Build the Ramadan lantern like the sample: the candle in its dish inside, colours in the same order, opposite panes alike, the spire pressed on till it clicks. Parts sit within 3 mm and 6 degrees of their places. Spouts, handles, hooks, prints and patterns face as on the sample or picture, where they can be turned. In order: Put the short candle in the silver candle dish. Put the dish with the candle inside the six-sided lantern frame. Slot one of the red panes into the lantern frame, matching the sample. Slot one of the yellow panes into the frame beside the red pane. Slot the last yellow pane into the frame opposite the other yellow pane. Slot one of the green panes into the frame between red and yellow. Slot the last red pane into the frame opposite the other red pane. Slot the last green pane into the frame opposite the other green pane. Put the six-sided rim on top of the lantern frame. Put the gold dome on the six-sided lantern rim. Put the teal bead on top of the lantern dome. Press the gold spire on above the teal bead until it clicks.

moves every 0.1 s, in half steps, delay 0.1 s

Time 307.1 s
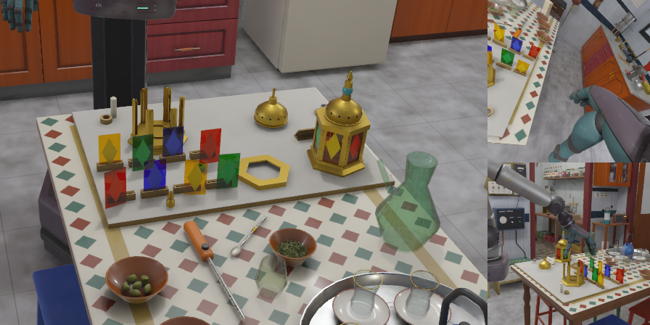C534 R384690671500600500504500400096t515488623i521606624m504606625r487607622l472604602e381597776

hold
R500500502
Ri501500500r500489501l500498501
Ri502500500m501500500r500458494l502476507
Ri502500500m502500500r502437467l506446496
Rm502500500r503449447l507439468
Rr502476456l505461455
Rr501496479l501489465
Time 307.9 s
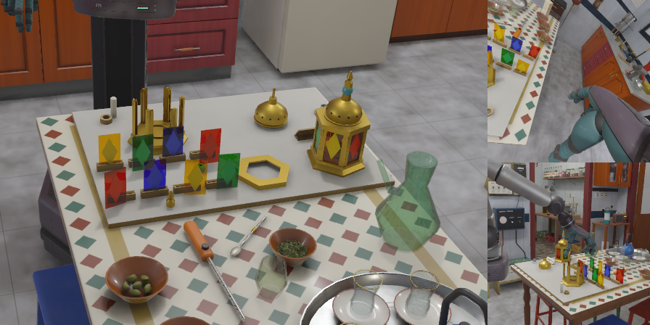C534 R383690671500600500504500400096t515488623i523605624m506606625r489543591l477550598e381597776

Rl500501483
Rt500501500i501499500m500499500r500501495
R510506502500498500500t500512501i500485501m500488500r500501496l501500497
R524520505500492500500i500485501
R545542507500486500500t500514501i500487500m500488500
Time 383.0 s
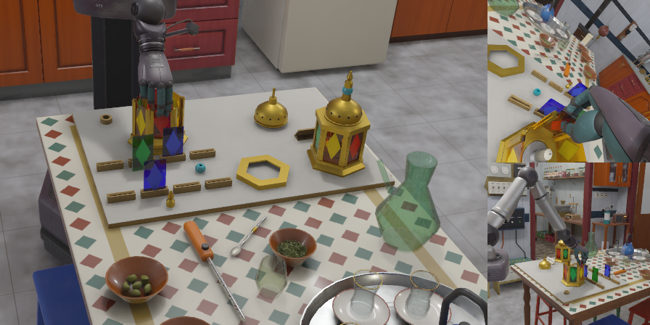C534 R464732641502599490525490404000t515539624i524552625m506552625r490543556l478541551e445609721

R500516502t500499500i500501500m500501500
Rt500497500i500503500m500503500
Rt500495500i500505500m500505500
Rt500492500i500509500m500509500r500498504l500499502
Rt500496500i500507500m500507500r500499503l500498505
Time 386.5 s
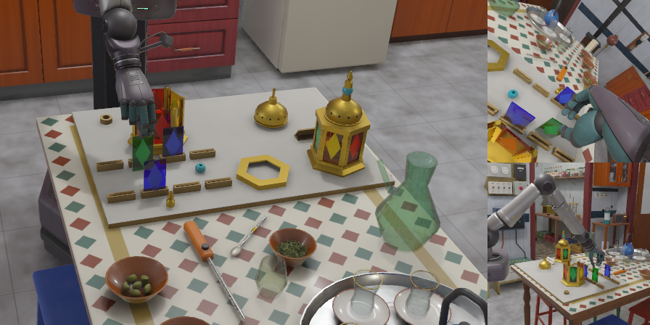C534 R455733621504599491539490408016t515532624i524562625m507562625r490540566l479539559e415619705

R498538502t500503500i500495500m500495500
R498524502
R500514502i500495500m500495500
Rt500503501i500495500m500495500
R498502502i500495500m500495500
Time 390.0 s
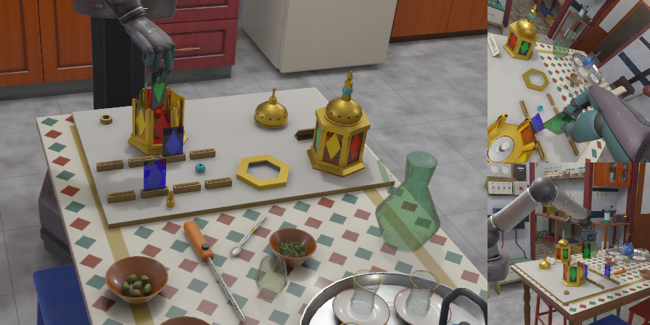C534 R464704635507600495583491445000t515539624i523552625m506552625r490542556l478541551e379625712

R546518573500460498500
R537520559500468498500
R526518542500476500500
R514518523
R506516511500494500500
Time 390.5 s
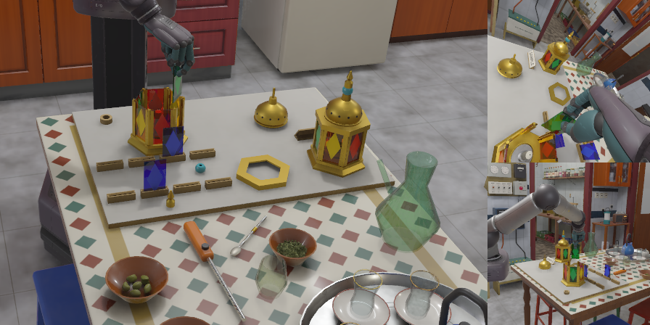C534 R473707649508600497595492469000t515539624i523552625m506552625r490542556l478541551e376631709

R501512504
hold
hold
hold
R500498502502500500500
hold
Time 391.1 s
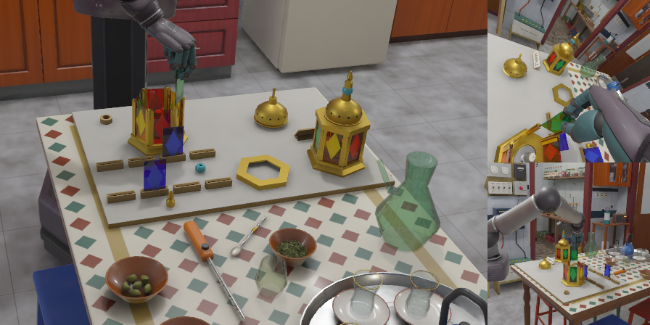C534 R474710650508600497595492471000t515539624i523552625m506552625r490542556l478541551e376633708

R500500502
R500502502
R498506502
R498508502
R498510502
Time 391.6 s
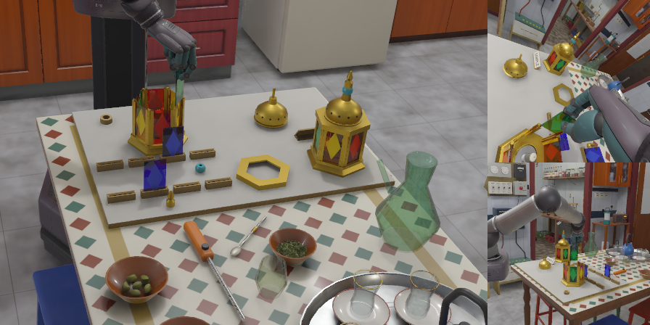C534 R474710650508600498595492471000t515539624i523552625m506552625r490542556l478541551e376633707

R500510502
R500508502
hold
hold
hold
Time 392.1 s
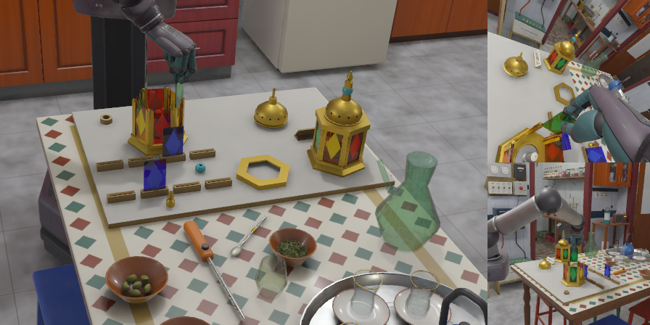C534 R474712650508600498595492471000t515539624i523552625m506552625r490542556l478541551e376634707

R500516502
R500534502
R500560502
R500574502
R500582502
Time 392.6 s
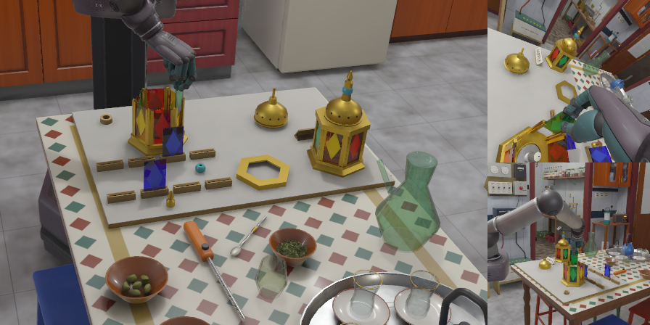C534 R474719650508600498595492471000t515539624i523552625m506552625r490542556l478541551e376636705

R500576502
R500562502
R498544502t501510497i499495498m500495498
R499528504t500503499i500498499m500498499
R500516502t500499500i500501500m500501500
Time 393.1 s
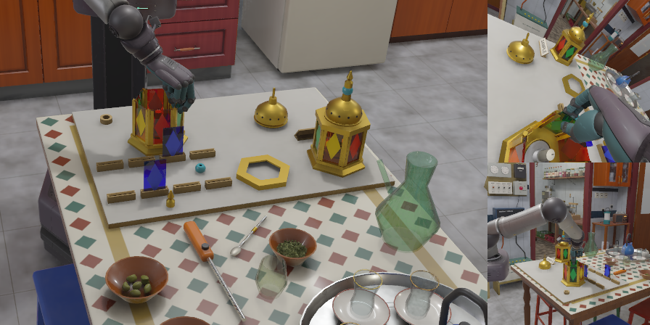C534 R474733650508600498595492471000t515538624i524552625m506552625r490542556l478541551e377643701

Rt500497500i500503500m500503500
Rt500495500i500505500m500505500
Rt500492500i500510500m500509500r500500503l500500503
Rt500496500i500508500r500499504l500499503
Rr500498507l501498506
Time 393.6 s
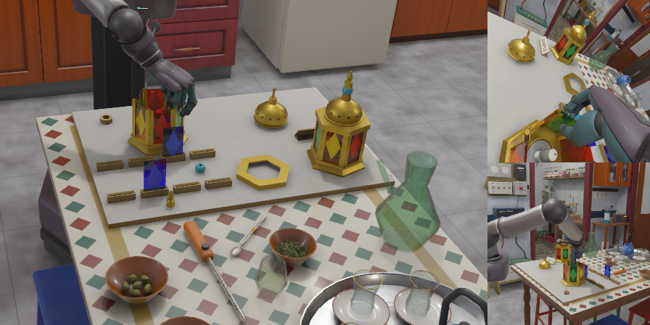C534 R474735650508600498595492471013t515531624i524559625m506559625r490542558l478541553e378645700

Rr500499504l500499503
R500488502r500500504l500500503
R500468502r500500502l500500502
R500452502500502500500t500491500i500509500m500510500r500500502
R502444500500504500500r500500502
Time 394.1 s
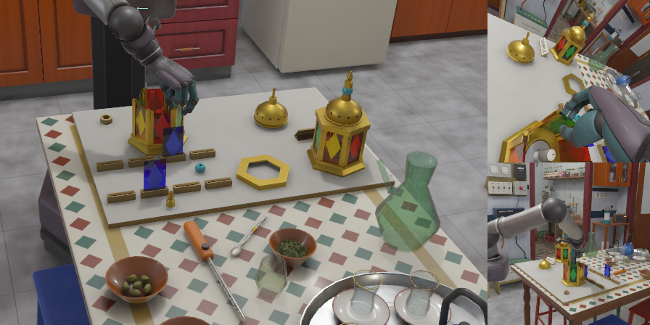C534 R474732650508600498595492471017t515531624i524563625m506563625r490541564l478540558e378644701

R511448494500508500500r500500502l500500501
R526454481500514500500r500499501
R552464466502524502500e568458489
R578472449504534503500l501499501e606452479
R599480437502540502500
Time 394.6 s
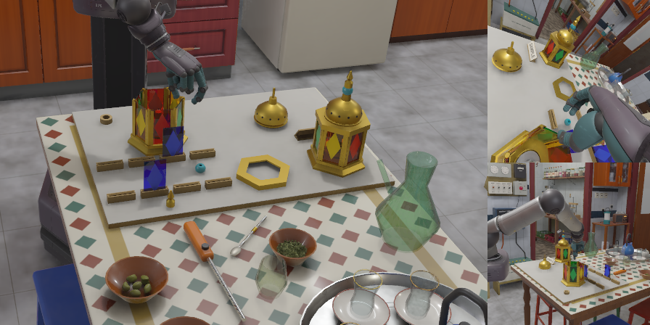C534 R479723646507600498592493462035t515522624i524571625m506572625r490540566l478540559e383635702

R609490428502544502500
R613504425502546502500
R611518425502546502500
R609532425499546504500
R605546428499546504500
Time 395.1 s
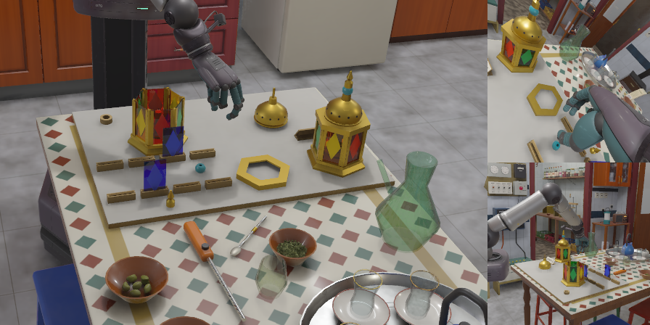C534 R502723631504600500575497434035t515522624i524571625m506572625r490540566l479539560e415628698

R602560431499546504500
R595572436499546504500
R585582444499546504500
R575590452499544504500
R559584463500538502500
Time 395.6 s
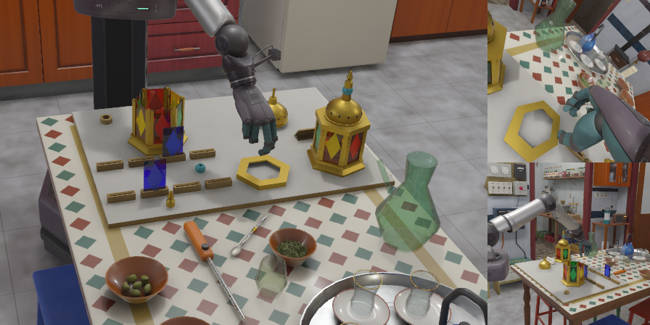C534 R522737617501600500550499413035t515522624i524571625m506572625r490540566l479539560e450641697

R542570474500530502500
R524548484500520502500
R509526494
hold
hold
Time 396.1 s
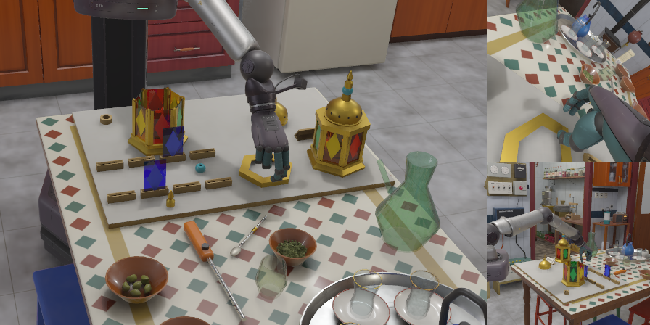C534 R530749612500600500534500406035t515522624i524571625m506572625r490540566l479539560e465659699

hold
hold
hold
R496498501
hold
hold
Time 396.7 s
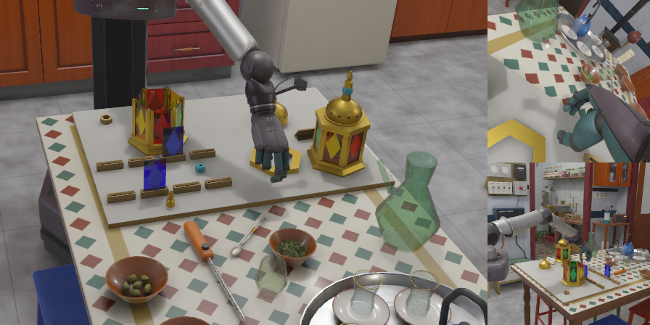C534 R530749612500600500534500406035t515522624i524571625m506572625r490540566l479539560e465660699

hold
R498496502
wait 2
R503486513
R513478527
R525480548
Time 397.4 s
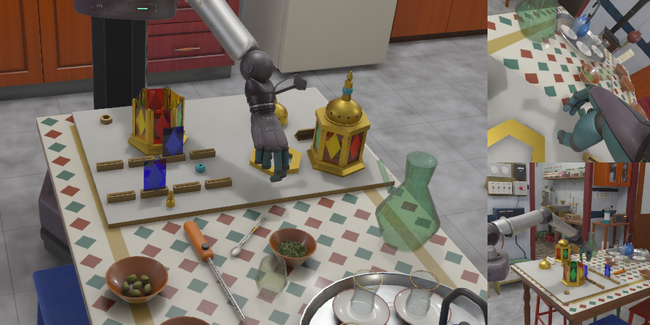C534 R530748613500600500534500406035t515522624i524571625m506572625r490540566l479539560e465659699

R532494564e525466528
R535512570e529476528
R530524563
R521528545
R511524527
